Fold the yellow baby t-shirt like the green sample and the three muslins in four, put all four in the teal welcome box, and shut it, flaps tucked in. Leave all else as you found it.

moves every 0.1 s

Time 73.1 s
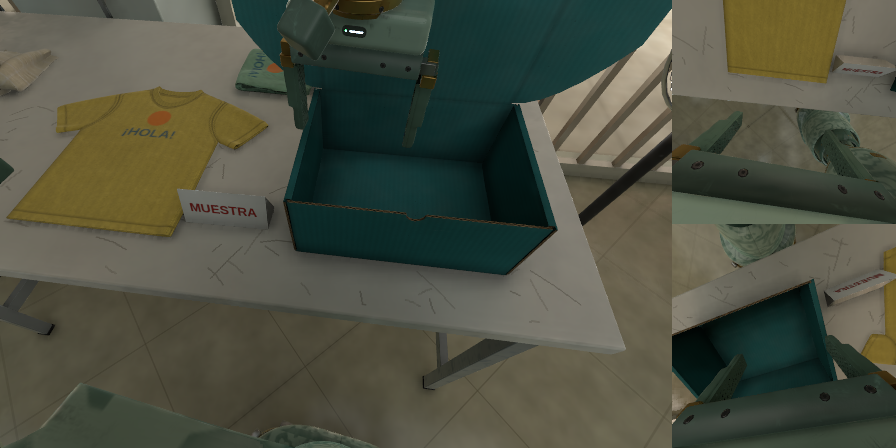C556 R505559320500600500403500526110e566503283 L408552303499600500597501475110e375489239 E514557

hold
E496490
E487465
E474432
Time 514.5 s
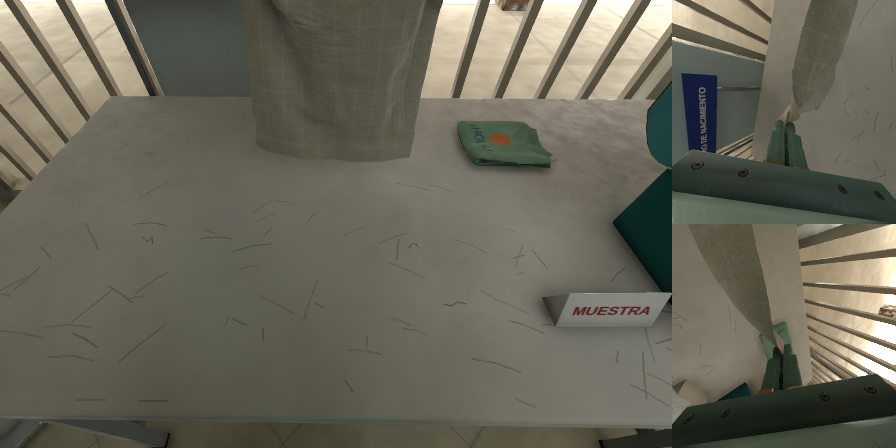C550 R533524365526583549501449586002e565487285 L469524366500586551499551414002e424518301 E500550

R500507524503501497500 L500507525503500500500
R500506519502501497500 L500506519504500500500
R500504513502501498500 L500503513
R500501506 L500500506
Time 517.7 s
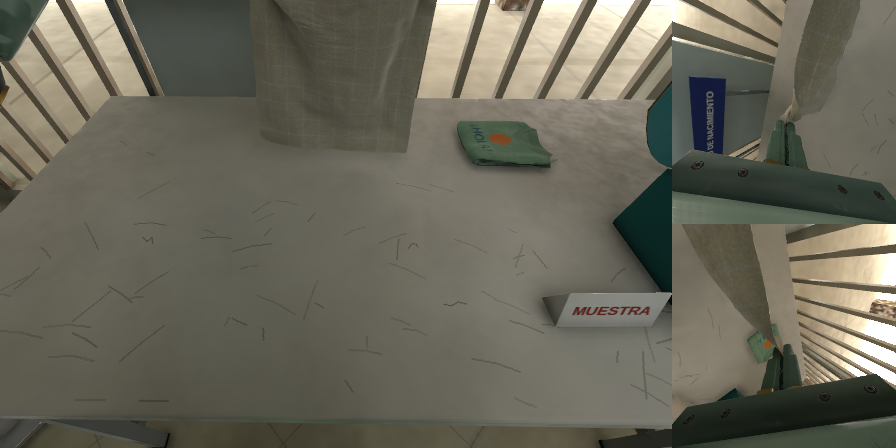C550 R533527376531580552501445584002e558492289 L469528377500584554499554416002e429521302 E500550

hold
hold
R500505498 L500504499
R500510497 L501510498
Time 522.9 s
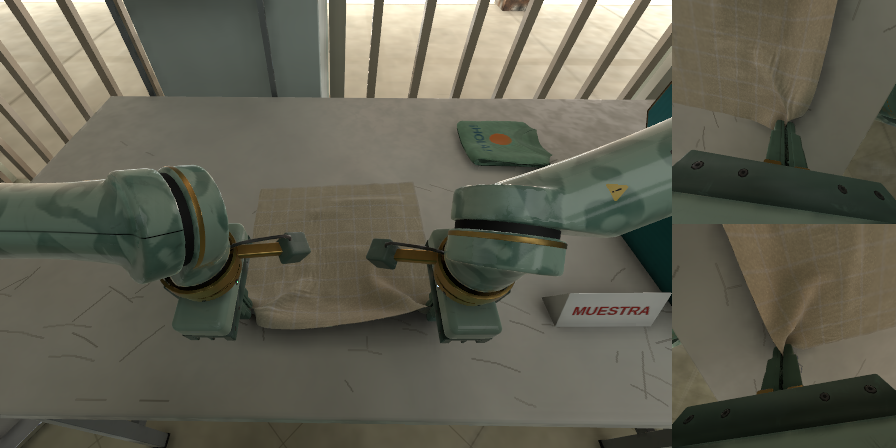C550 R532599294502599514501486599002e597515290 L468597296500599514498514401002e397552290 E500550

R501500499500500501510 L501495501500500500510
R500500499500500501506 L500497500500500500507
R500500498500500501508 L500498499500500500506
hold
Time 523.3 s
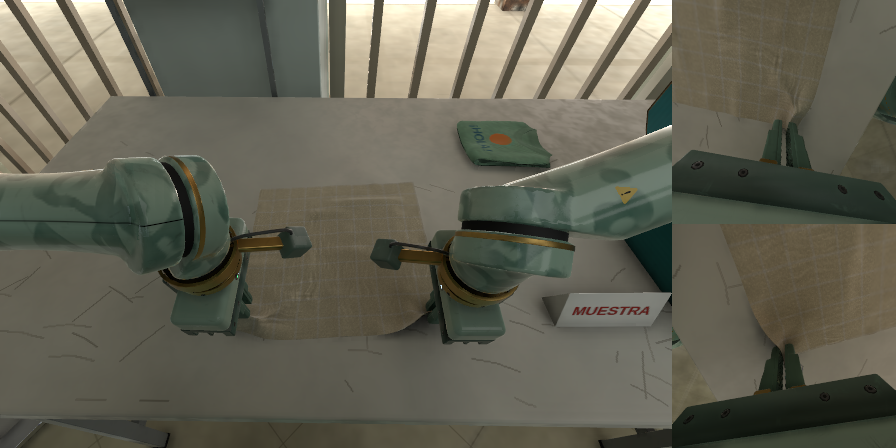C550 R532600294500599514501486599006e598516289 L468595296500599513498513401012e397551291 E500550

R500499498500500500517 L500500500500500500514
R500499497
R500499496499500500500 L500499499
R500499494497500500500 L500497498498500500500
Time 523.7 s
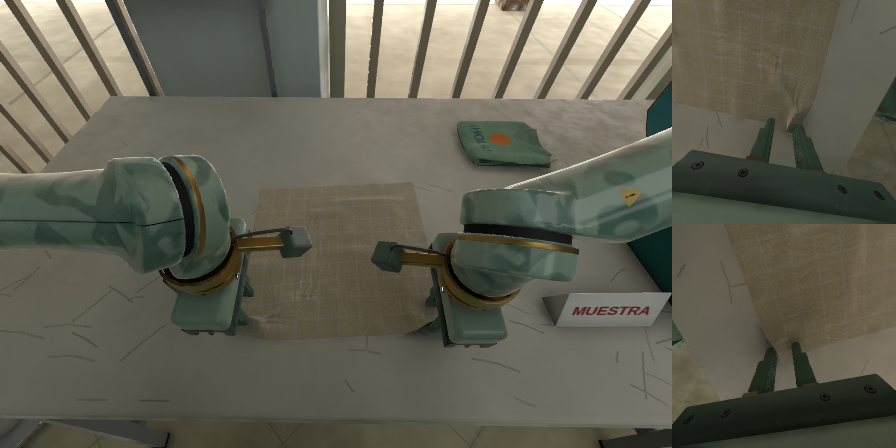C550 R532599293500599514501486599023e598516289 L468595296500599513498513401026e397551291 E500550

R500498493496500500504 L500495498496500500504
R500496493496500500500 L499493498496500500500
R501493495496500500503 L499491499496499500500
R501487498497500500500 L499488501497499500500
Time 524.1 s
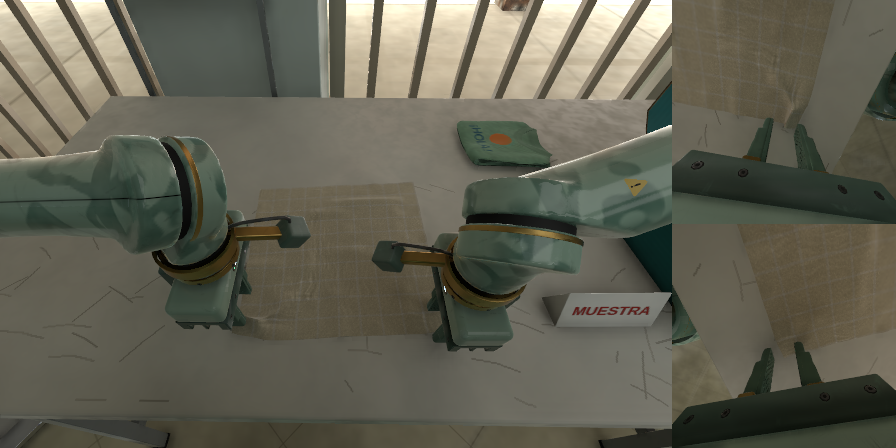C550 R532598290500600508501492600030e599515289 L468592295500600508499508400030e397548291 E500550

R502481502498499500503 L499485504497499501505
R501476505498499500500 L498484506
R501476507498499500500 L499484508498500500500
R501482509498499500500 L499489510
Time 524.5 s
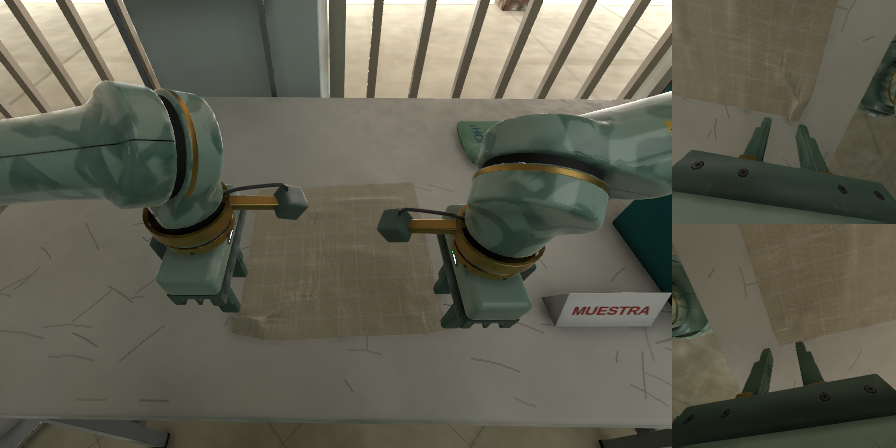C550 R533588292500600505500495600033e601511285 L467586298500600504499504400035e397542292 E500550

R500489511498499500503 L499494511499499500500e502501501
R500494514 L499497512499498500500
R500496518 L499499513499499500503
R499497521499499500500 L499499515500499500500
